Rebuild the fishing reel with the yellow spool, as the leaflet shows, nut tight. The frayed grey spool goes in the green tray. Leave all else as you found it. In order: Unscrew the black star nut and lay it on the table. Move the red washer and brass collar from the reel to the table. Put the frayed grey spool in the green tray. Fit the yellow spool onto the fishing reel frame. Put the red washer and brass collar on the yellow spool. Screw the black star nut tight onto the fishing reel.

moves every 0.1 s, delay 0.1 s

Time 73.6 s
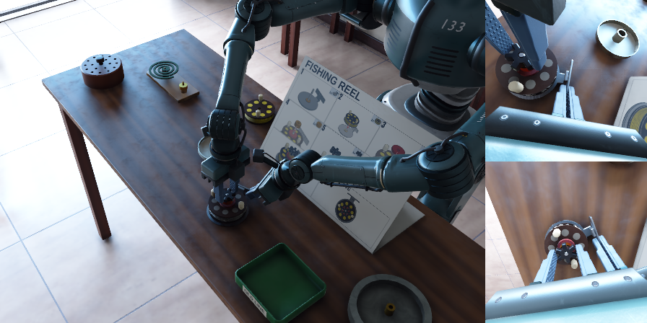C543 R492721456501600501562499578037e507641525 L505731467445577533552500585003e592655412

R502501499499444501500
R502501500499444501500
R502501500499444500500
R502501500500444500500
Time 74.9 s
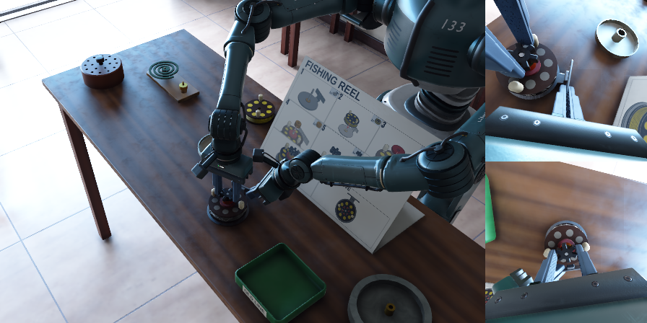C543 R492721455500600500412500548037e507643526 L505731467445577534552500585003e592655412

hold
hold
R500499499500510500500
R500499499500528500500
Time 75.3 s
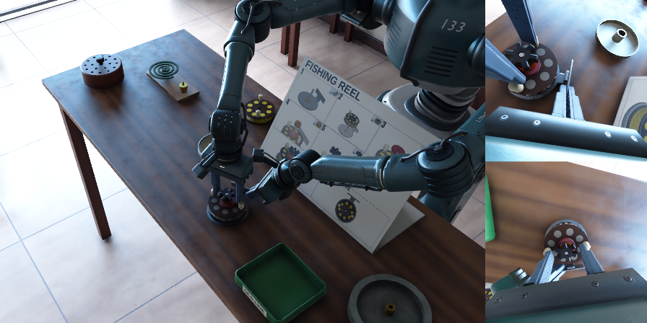C543 R493721456500600500412500548050e507643526 L505731467445577533552500585003e592655412

R500500500500543500500
R500500500499552500500
R500500500499555500500
R500500500500555499500
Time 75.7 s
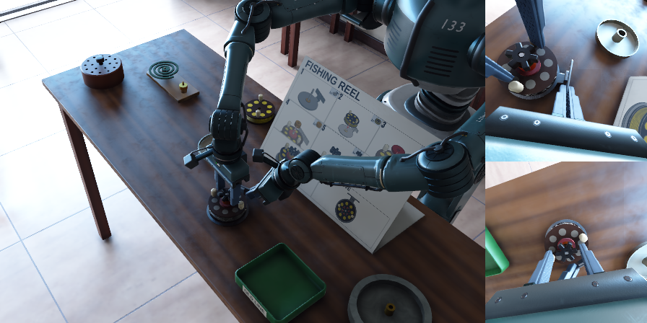C543 R493721456500600500452500587050e507643526 L505731467445577533552500585003e592655412

R500500500500556499500
R500500500500556500500
R500500500500556500500e500497499
R500500500500556500500
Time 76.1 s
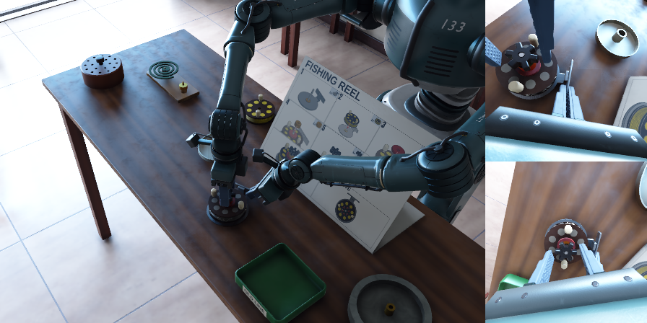C543 R493721456500600500532500595050e507643526 L505731467445577533552500585003e592655412

R500500500500556500500
R500500500500556500500
R499500500500555500500
R499500500499555500500
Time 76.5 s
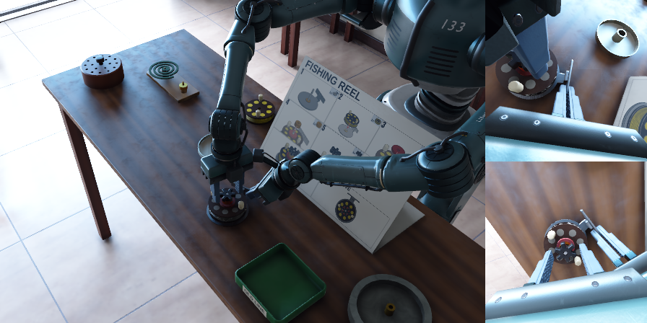C543 R493721456500600500591500540050e507642526 L505731467445577533552500585003e592655412

R500500500500556500500e500497499
R500500500500556500500
R500500499500556500500
R500501501500556500500
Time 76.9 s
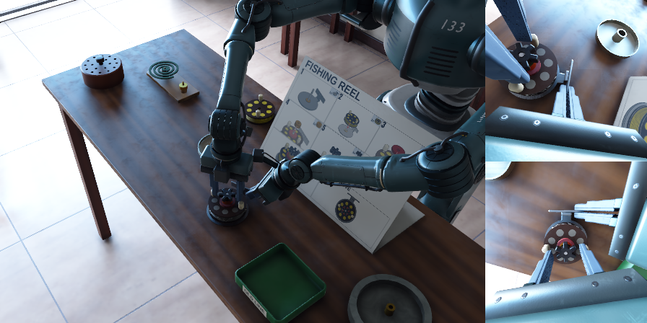C543 R493721455500600500592500460050e507642525 L505731467445577533552500585003e592655412

R500500501500556500500
R500500500500556500500
R500500500499556500500e500494500
R500500500499556500500
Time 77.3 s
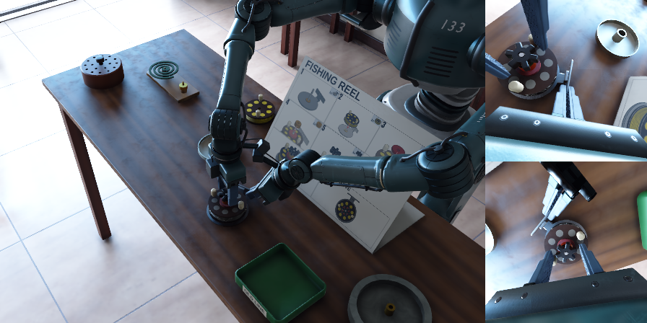C543 R493721456500600500532500405050e507641525 L505731467445577533552500585003e592655412

R500500500500555500500
R501500499500555499500
R500500499500554499500
R500500500500550500500
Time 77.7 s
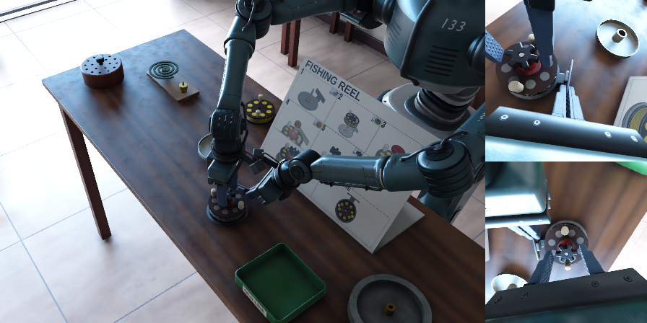C543 R493721456500600500452500412050e507640525 L505731467445577533552500585003e591655412

R500500500500536500500
R500500500500517500500
hold
hold
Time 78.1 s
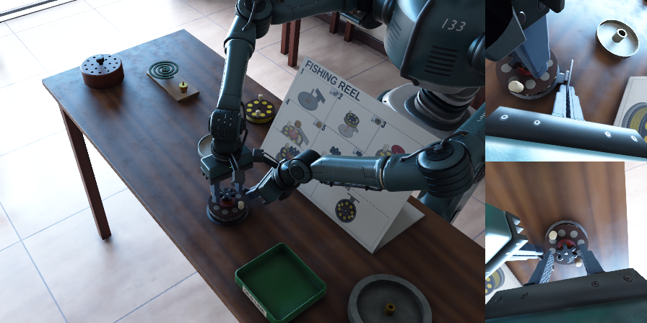C543 R493721456500600500415500448050e507639525 L505731467445577533552500585003e591655412

R500500500500500500460
R500500500500500500460
R500500500500500500460
R500500500500499500490
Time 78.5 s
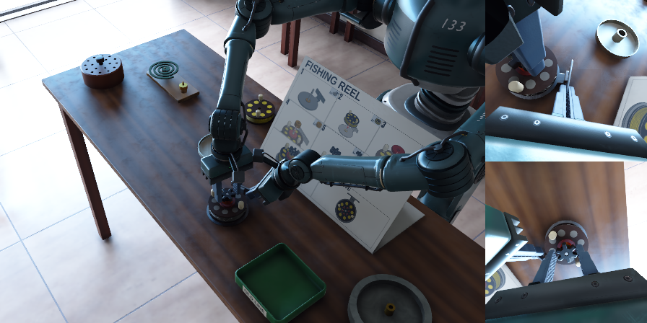C543 R493721456500600500414500448038e507639525 L505731467445577533552500585003e592655412

R500500500500496500490
R500500500500481500490
R500500500500464500500
R500500500500452500500
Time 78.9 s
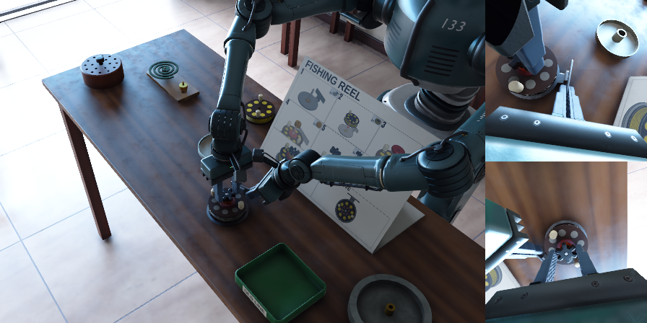C543 R493721456500600500421500438037e507640525 L505731467445577533552500585003e592655412

R500500500500447500500
R500500500500445500500
R500500500500444500500
R500500500500444501500
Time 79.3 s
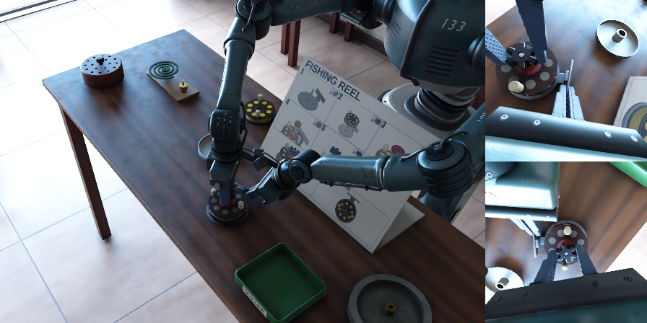C543 R493721456500600500485500401037e507641525 L505731467445577533552500585003e592655412

R500500500500444501500
R500500500500444501500
R500500500500444500500
R500500499500444501500e500498499
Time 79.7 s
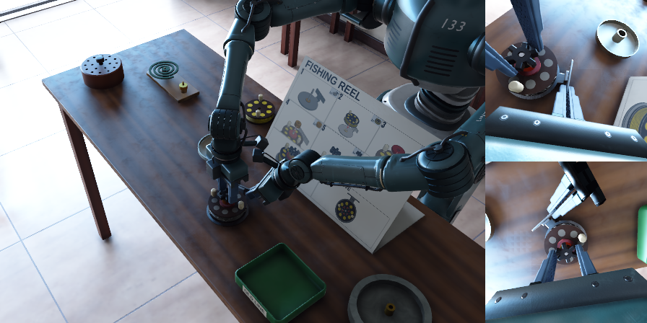C543 R493721456500600500563500422037e507642526 L505731467445577533552500585003e592655412

R500500499500444501500
R500500499500444501500
R500500499500444500500
R500500500500444500500
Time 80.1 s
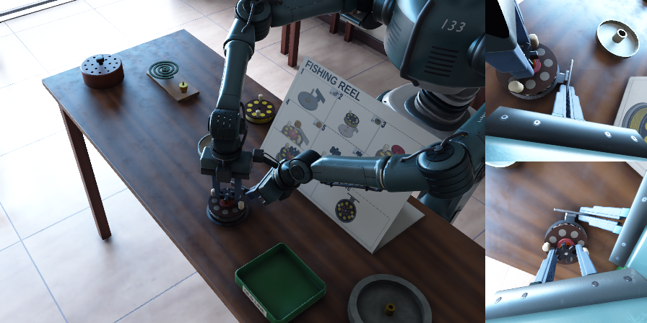C543 R492721456500600500600500494037e507642525 L505731467445577533552500585003e592655412

R501500500500444501500
R501500500500444501500
R501500500500444500500
R501500500500444500500
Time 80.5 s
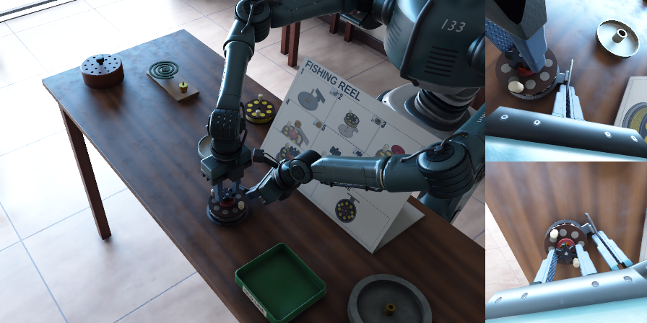C543 R492721456500600501572500570037e507643526 L505731467445576533552501585003e592655412

R501500500499444500500
R501500500499444500500
R501500500500444500500
R501500500500444500500e500498500
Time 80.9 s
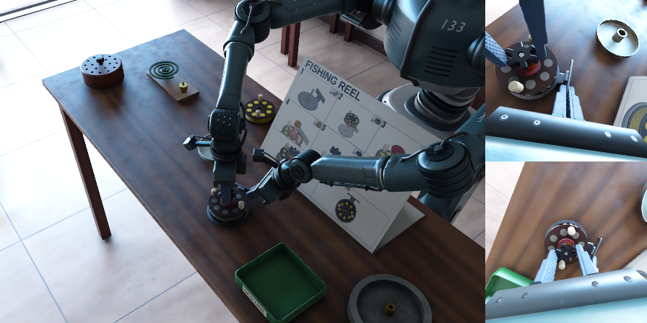C543 R492721456500600500497500600037e507643526 L505731467445577533552501585003e592655412

R501500500500445500500
R501500500499449500500
R501500500499456500500
R501500501500473500500
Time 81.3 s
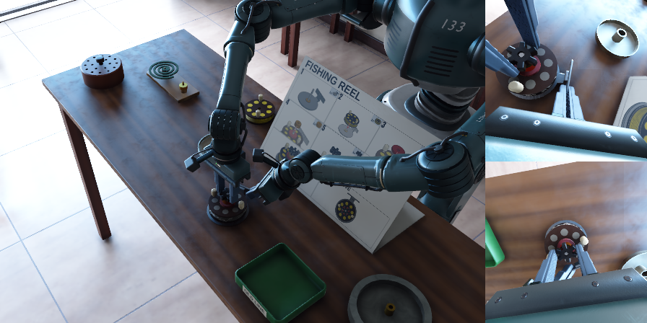C543 R492721456500600500426500568037e507643526 L505731467445577533552500585003e592655412

R501500501500490500500
hold
hold
R500500500500500500513
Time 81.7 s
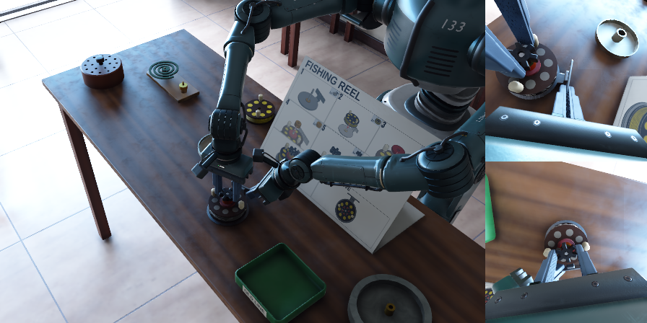C543 R492721456500600500412500548037e507643526 L505731467445577533552500585003e592655412

hold
hold
hold
R500500500499510500500
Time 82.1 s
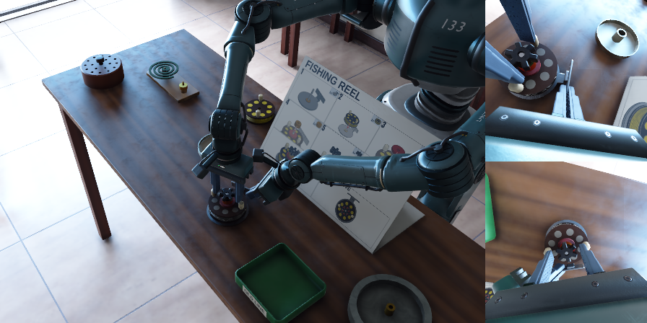C543 R493721456500600501412500547050e507643526 L505731467445577533552500585003e591655412

R500500500499528500500
R500500500500543499500
R500500500500551499500
R500500500500554500500
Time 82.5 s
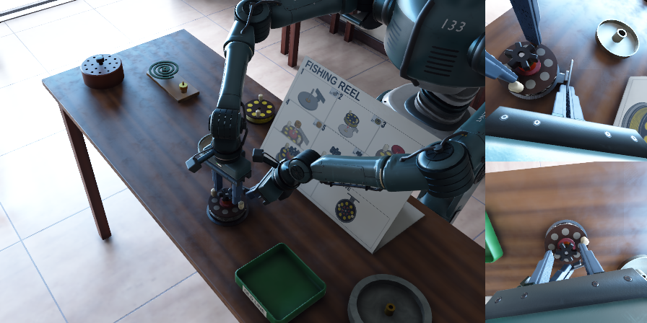C543 R493721456500600500435500576050e507643526 L505731467445577533552500585003e592655412

R500500500500555500500e500496499
R500500500500556500500
R500500500500556500500
R500500500500556500500
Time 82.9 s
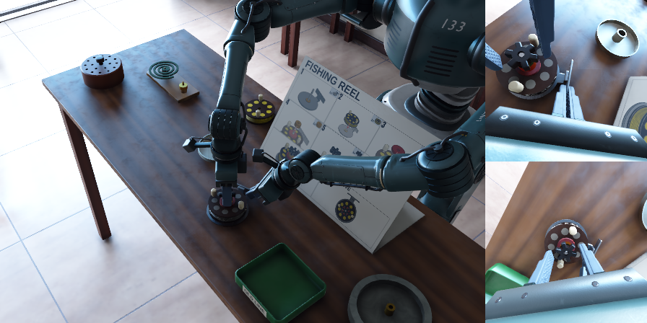C543 R493721456500600500510500599050e507643526 L505731467445577533552500585003e592655412

R500500500500556500500
R500500500500556500500
R500500500499556500500
R500500500499556500500
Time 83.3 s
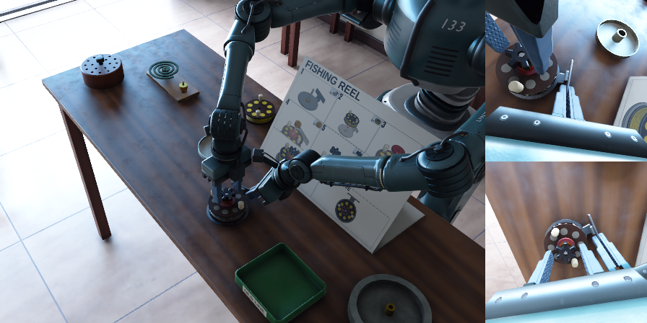C543 R493721456500600501581500559050e507642526 L505731467445577533552500585003e591655412

R500500500500556500500e500497498
R500500500500555499500
R500499500500555500500
R500500501500556500500
